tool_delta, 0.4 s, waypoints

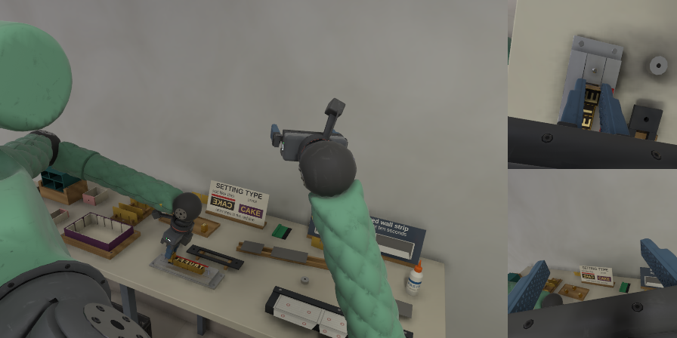R 114 267 747, -6 7 100, 100 5 5, 110. L -239 803 1021, -31 94 14, 41 0 91, 17. Camera 859, 2 43 90, 100 -4 0

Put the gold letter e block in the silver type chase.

R500500500500500500500 L495499513500500500483
